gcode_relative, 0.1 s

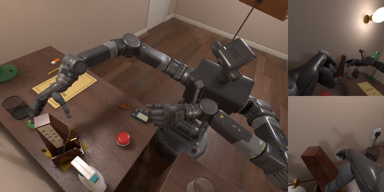R 737 -477 956, 46 53 -72, 77 -64 2, 96, tips 16 -12 123, 21 105 124, 4 107 125, -13 107 122, -28 104 103. L 517 -198 1030, 19 -91 -36, -91 -3 -41, 20, tips 15 -22 124, 15 -71 125, 6 -43 74, -10 -40 66, -21 -39 60. Camera 798 -78 1451, -58 -29 -76, -57 82 12

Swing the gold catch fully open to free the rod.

T1 G91 G1 X-3.3 Y-0.2 Z-6.6 A0.5 B-0.8 C-4.0 S96.0
T2 G91 G1 X0.0 Y0.0 Z0.0 A0.0 B0.0 C0.0 S20.3
